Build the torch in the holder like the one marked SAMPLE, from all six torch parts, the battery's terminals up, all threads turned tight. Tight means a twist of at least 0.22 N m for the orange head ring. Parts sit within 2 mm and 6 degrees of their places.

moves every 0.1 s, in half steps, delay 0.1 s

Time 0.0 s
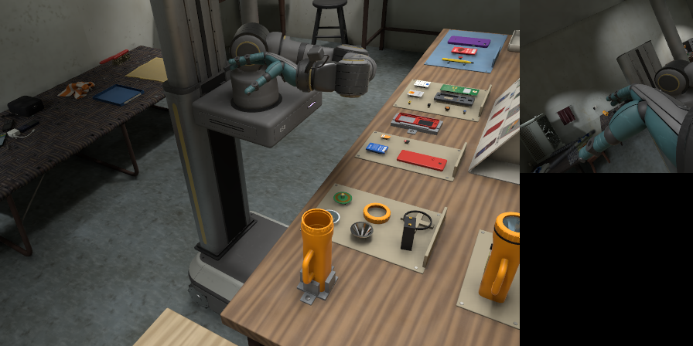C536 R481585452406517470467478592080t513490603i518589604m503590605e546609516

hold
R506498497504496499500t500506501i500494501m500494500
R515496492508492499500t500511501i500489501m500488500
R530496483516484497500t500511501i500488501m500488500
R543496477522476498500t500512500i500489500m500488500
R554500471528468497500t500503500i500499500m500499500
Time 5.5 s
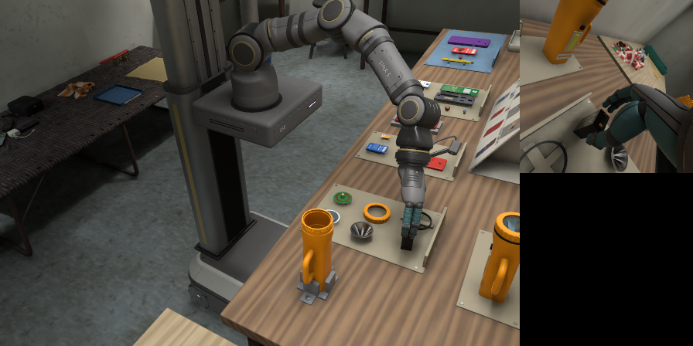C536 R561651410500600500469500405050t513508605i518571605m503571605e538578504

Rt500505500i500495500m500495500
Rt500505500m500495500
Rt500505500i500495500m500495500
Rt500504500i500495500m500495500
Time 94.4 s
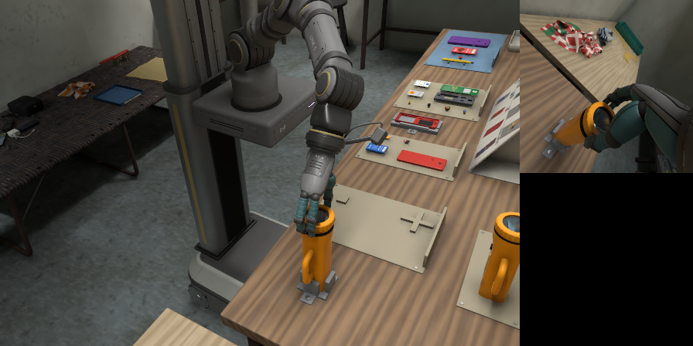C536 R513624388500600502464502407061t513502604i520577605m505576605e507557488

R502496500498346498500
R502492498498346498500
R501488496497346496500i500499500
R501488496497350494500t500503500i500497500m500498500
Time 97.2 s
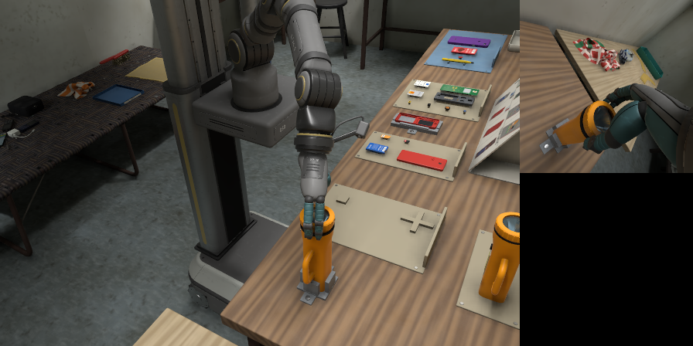C536 R513625388499600503497503400063t513501604i520576605m505577605e498554487

R501488496497346496500t500501500
R501486496497346494500
R499488496497366494500t499506500i500494500m500495500
R495492497497408494500
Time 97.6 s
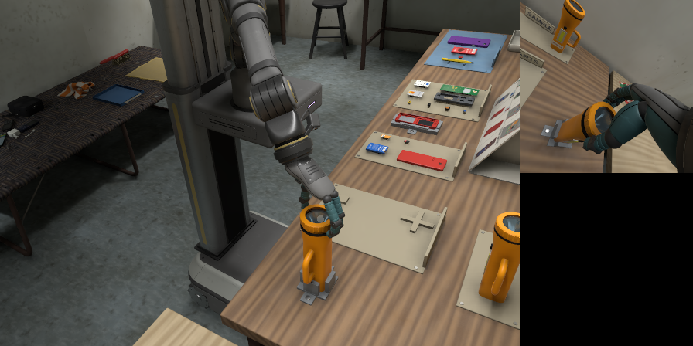C536 R513624388497600501572503430062t513501604i520576605m505577605e479563478

Rt499501500m500495500
Rt500503500i499500500m500499500
Rt500510500i499497500m500497500
Rt500518499i499494500m500494499
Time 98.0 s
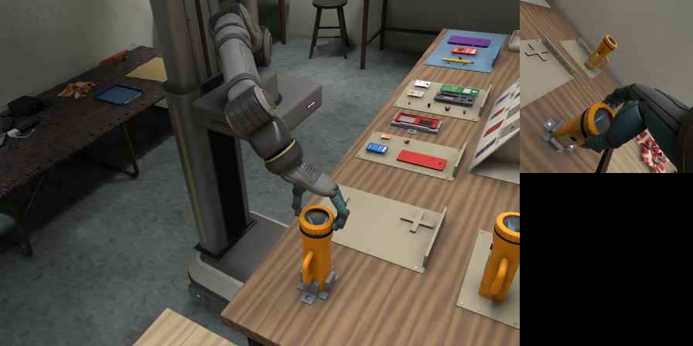C536 R513623388499600500589501454056t513504604i520572605m505573605e478569475

Rt500518499i500493500m500493499
Rt500518499i500490500m500491499
R502500500500504500500m500490499
R502500502502542500500
R502502502502586500500
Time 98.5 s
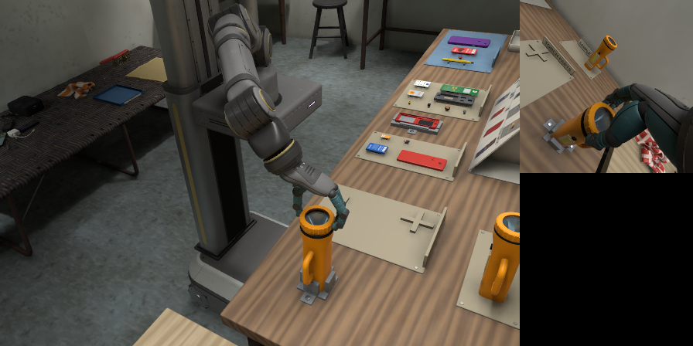C536 R513624388499600500587501451053t513506605i521571606m506572605e478568475

R500502502500626500500
R498504502500646500500
R496502501498652500500
R496502499498652500500
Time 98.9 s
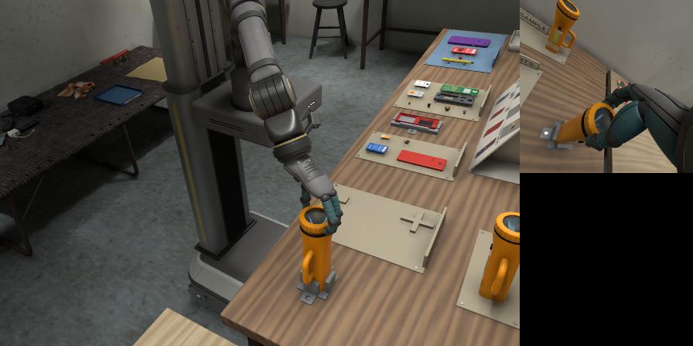C536 R513624389500600502533502406053t513506605i521571606m506572605e489554485

R496500499498654502500
R497498496498654502500
R500498498499650504500
R502498498497644507500t501517498i498492499m499492499
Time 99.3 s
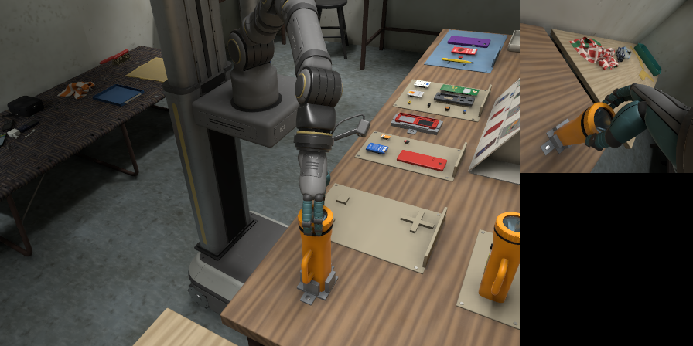C536 R512624388502600502453502412053t513506605i521571606m506572605e511560488

R504498501499612506500t501508500i499497500m500497500
R505500503499570504500t500499500i500501500m501500500
R502500502500504502500t500499500m501501500
R500500502500440500500t500498500i501502500m500502500
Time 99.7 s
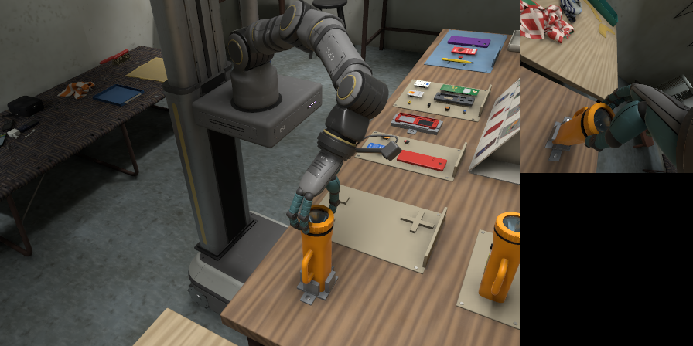C536 R513624388500600500418500443056t513504605i521572606m506573605e515573482

R500500502500392500500t500498500i500502500m500502500
R501500504500364498500t500498500i500503500m500503500
R501502504500352498500t500498500
R502500502500348498500t500499500
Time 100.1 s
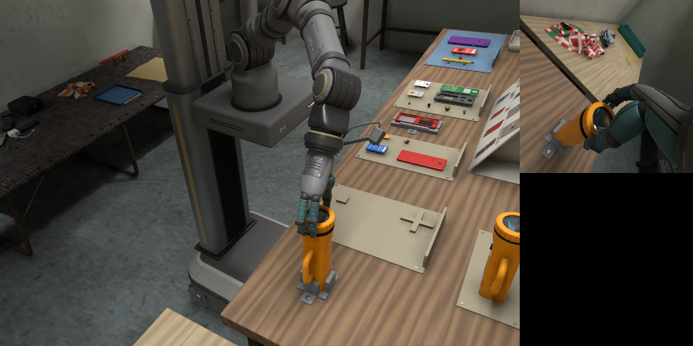C536 R512624388501600502468502405061t513502605i521575606m506576605e508557488

R502498500498346500500t500501500i500502500
R504492497496346499500t500501500i499502500m499500500
R501488496495346497500
R501486496497346494500
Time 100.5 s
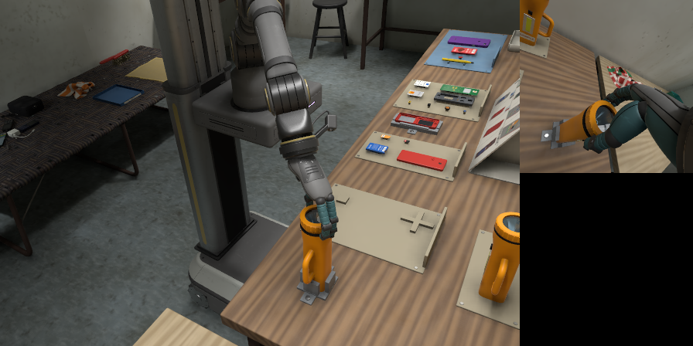C536 R513625389498600502548503413062t513502605i520576606m505577605e486556483

R497488496497370492500t500505500i500496500m500495500
R496494499499414494500t500502500
Rt500499500i500496500m500495500
R498500500500486498500t499501500i500501500m500499500
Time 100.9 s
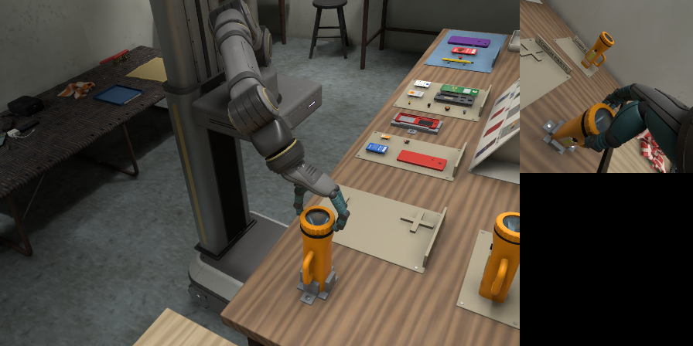C536 R513624388499600500588501452057t513503605i520573606m505573605e478568475

R502498500500522498500t499508500i499499500m500498500
R502500500500568500500t500516499i499495500m500496499
R500500500500612502500t501519499i499493500m500493499
R498502502500640502500m500491499
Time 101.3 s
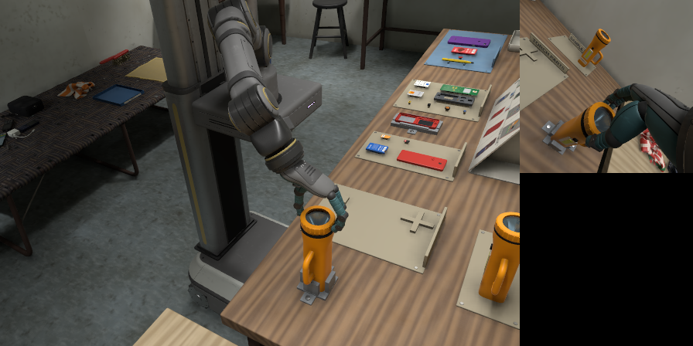C536 R513624388499600501573501432054t512506604i520572606m505573605e479561479

R496502503500650500500t501517499i500491500m500489499
R496502501498652500500
R498500498498652500500
R497498496498654502500
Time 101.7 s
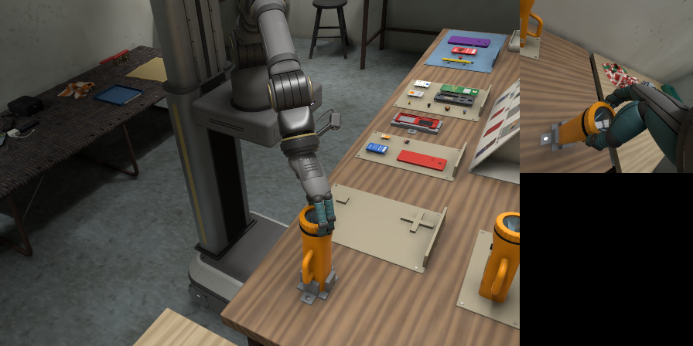C536 R513624389501600502501502400053t513506605i521572606m506573605e499554488

R499496496497652505500
R499496496497648505500
R502498500497628505500t501511500i499495500m499494500
R504498501499588504500t500502500i500499500m500499500
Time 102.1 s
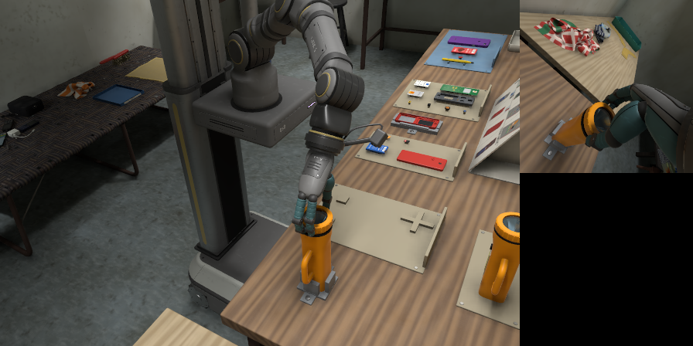C536 R512624388501600500429501430053t512506605i520571606m506573606e515567485

R503498504500532502500t500499500i500501500m500501500
R502498502500464502500t500499500i500502500m500502500
R500498502500410500500t501499500i500503500m500502500e477408546
R500502502500372500500t500498500i500503500m500503500
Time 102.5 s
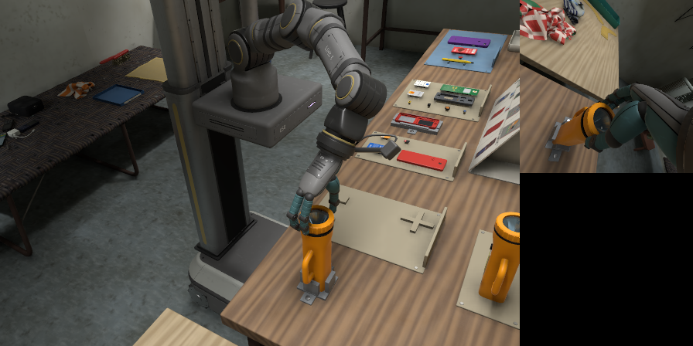C536 R513624388500600500429501430058t513503605i521573606m506575606e515568485

R501504504502356500500
R503502504500348498500t500499500
R504498501498346498500
R504494499498346498500
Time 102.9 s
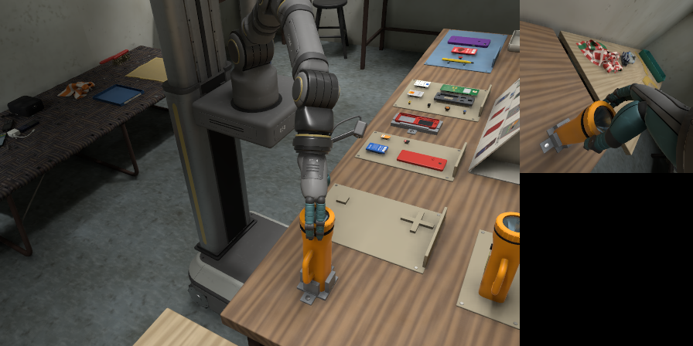C536 R513625389500600503501503400062t513502605i521575606m506577606e498554487

R504490497496346499500i500501500
R501488496497346496500
R499488496497356492500t500503500i499498500m500497500
R495492497499396492500t499500500m500495500
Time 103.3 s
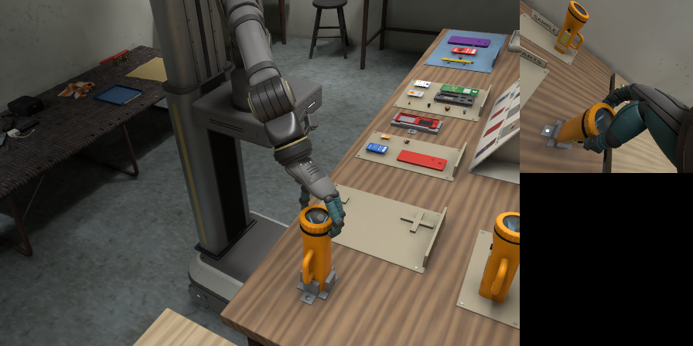C536 R514624388498600501574503433061t513502605i520576606m506576606e479562479

R494496499499440494500t499500500
Rt500499500i500497500m500496500
hold
Ri500497500
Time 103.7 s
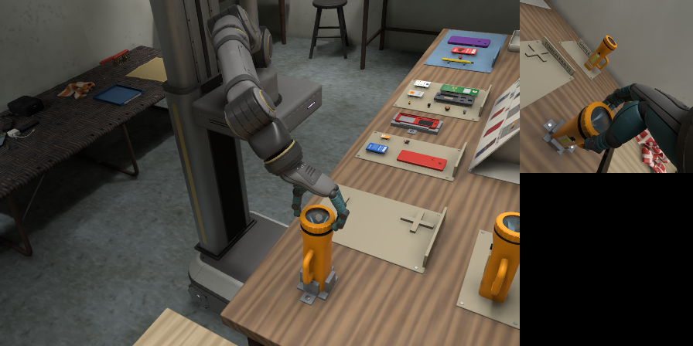C536 R513624388500600500589500454058t513501605i520572606m506572606e477570474

Rt500505500i500500499m500498499
Rt500511500i500498500m500495499
Rt501518500i500495500m500492499
R502498500500528500500i499493500m500492499
R502500500500574500500t501517499i499491499m500489498
R502502502500616502500
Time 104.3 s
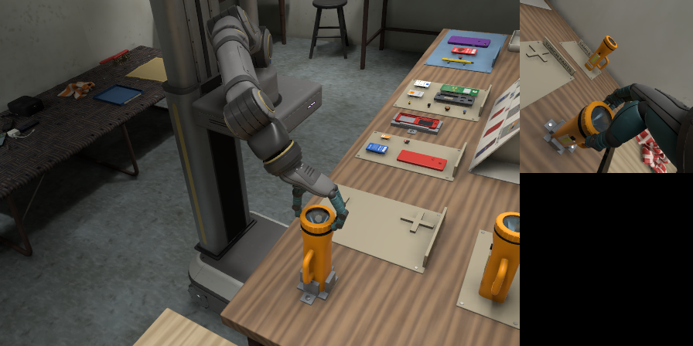C536 R513624388500600501586500449054t513505605i520572606m506571605e477566476

R498502502500642502500
R498502502498650500500i499493500
R498502500498654500500
R498500500498654500500
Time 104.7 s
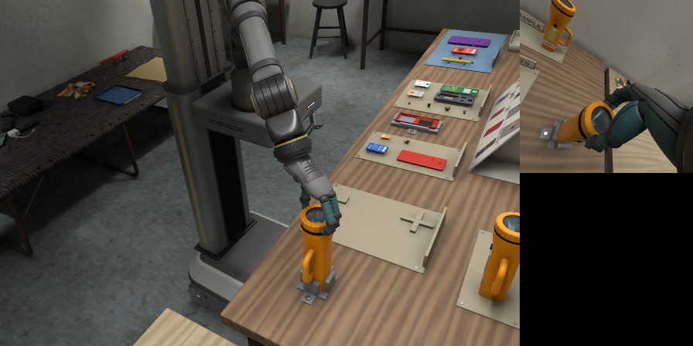C536 R513624388500600502530502405053t512504605i520571605m506570605e492554486

R500498498498654502500
R502498498496652503500
R504496497497648505500
R504498499497626505500t501510500i500496500m500495500
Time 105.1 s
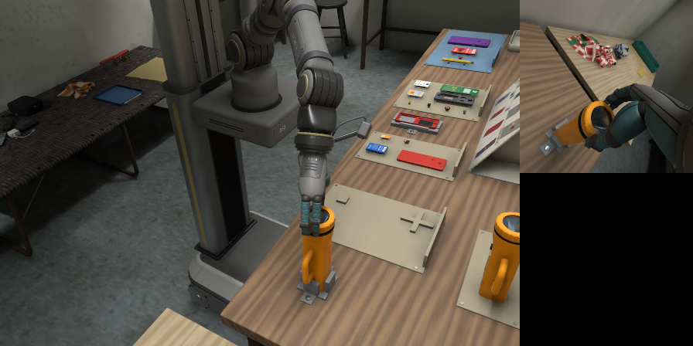C536 R512624388502600502450502414053t512504605i520571605m506570605e512563486

R504498501499584504500t500501500i500499500m500499500
R503500504498526502500t500499500i500501500m500501500
R502500502500458502500t500499500i500502500m500501500
R502500502500404500500t500499500i500503500m500502500
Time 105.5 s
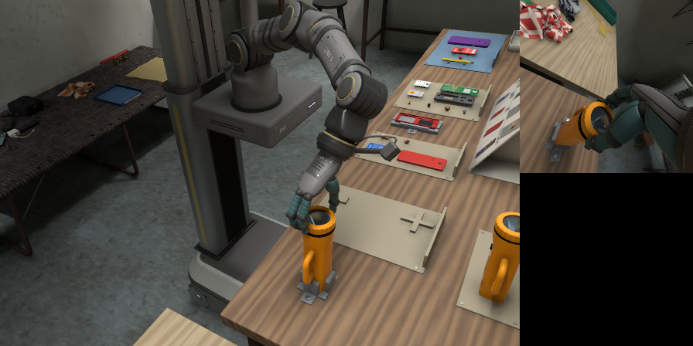C536 R512624388501600500418500442057t512502604i520572605m506572605e515571483

R500500502500370500500t500498500i500503500m500503500
R503502504500354500500
R503502504500350500500
R504498501498348500500t501501500i500502500m500503500
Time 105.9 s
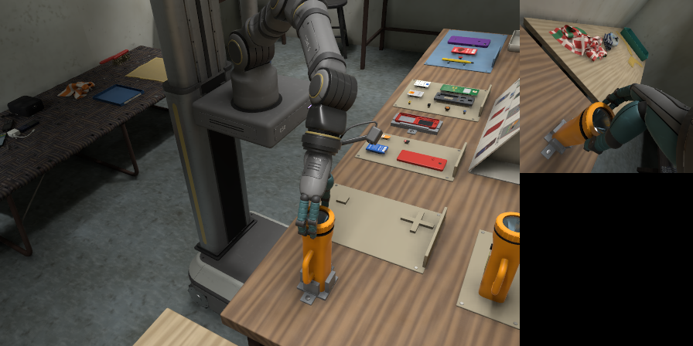C536 R512625388501600502472502404061t512500604i520575605m506574605e504556488

R502494500498348498500m500502500
R502490498495346497500
R501488496497346494500t500501500
R499488494497358494500t500504500i500497500m500496500
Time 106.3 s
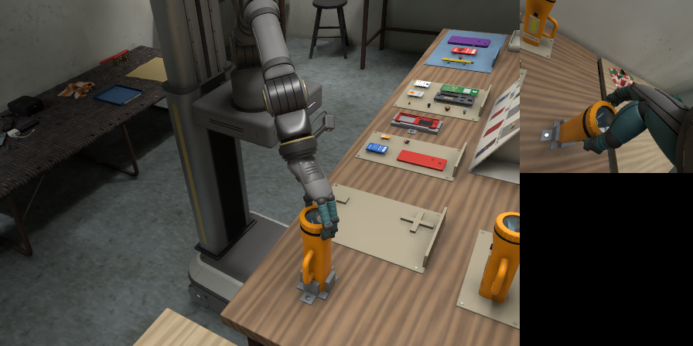C536 R513625389498600502552503414062t513501604i520576605m506576605e482558481

R495490497497400494500t500506500i500496500m500495500
R494496499499444494500t500501500i500496500m500495500
R496498501499480496500t500501500i500501500m500499500
R498500500502510498500t499508500i500498500m500497499
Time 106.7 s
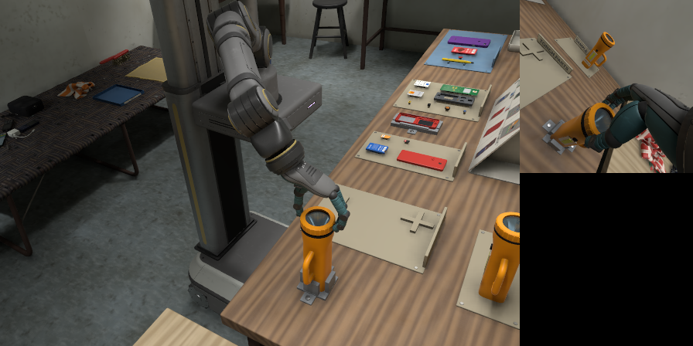C536 R513624388500600500588500453057t513503604i520573605m506573605e477569475

R500500500500556500500t500516500i499495500m500494499
R500502500502600502500t500519499i499492500m500492499
R500502502500634502500t501517499m499491499
R498502502500648502500t501517499i500492500m499489499
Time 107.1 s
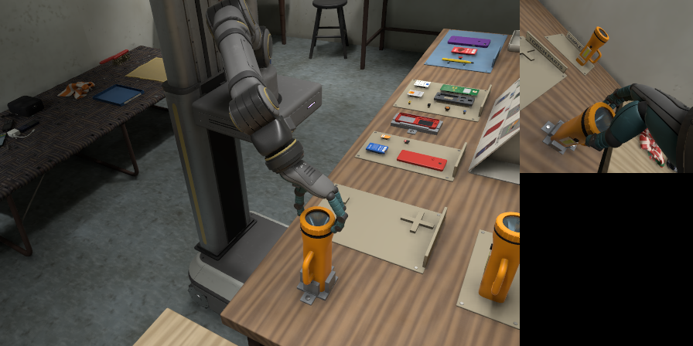C536 R513624388499600501570501429054t513506605i520572605m506573605e481559481

R498502500498652500500
R498500498498652500500
R497498496498652500500
R497498496498652502500
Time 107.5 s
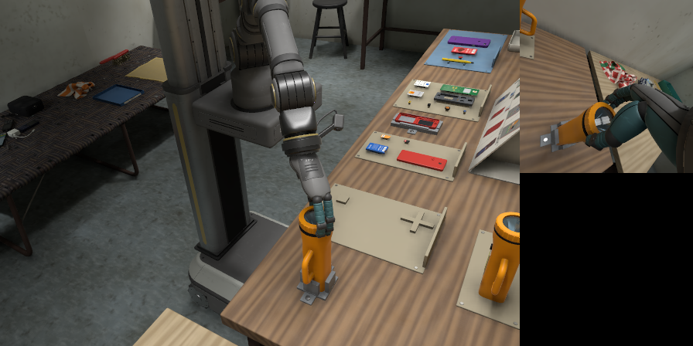C536 R513624388501600502496502400053t513506605i521571606m505573605e502555488

R499496496497650505500
R502496498497638507500t500513499i499495500m500493499
R504498501499600504500t500505500i500499500m500498500
R505500503499550504500t500499500i500501500m500501500
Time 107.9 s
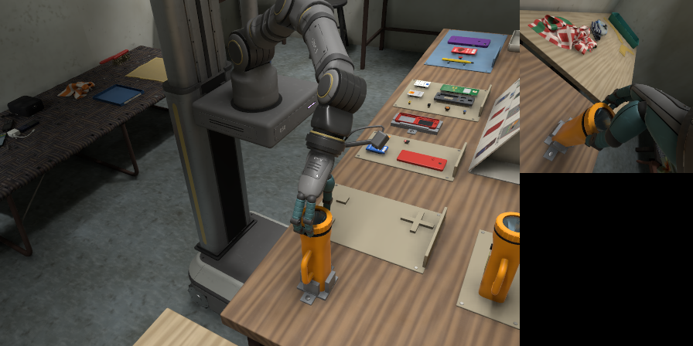C536 R512624387501600500426501433053t513506605i520571606m505573605e515571483

R501500504500482502500t501499500i500502500m500501500
R500500502500424502500t501498500i500502500m500502500
R500500502500382500500t500498500i500503500m500502500
R503502504502360498500m500502500
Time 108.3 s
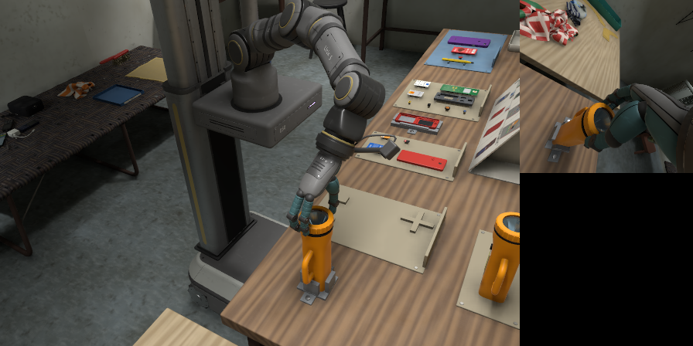C536 R512624388500600500432500427058t513503605i520573606m505575605e514564486

R501502504500350498500
R502500502500348500500
R502496500496346499500
R504492497496346499500i500501500
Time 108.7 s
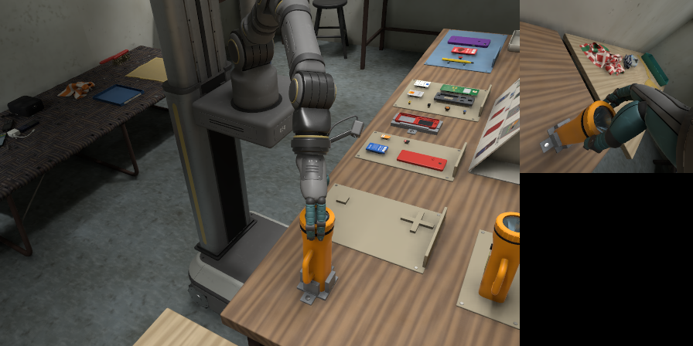C536 R513626388500600503505503400061t513502605i521575606m505576605e495554486

R501488496495346497500
R501486496497348494500t500501500i499500500m500498500
R497490496497382494500t500504500i499497500m500495500
R494494499499426494500t500499500
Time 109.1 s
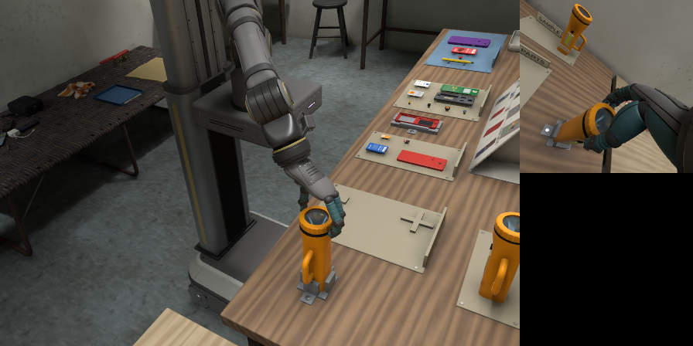C536 R514624388498600501577502436061t513502605i520576606m505575605e478565477

Rt500499500i500497500m500496500
Ri500497500m500500499
R500498500t500506500i500499500m500498500
Rt500512500i500497500m500495499
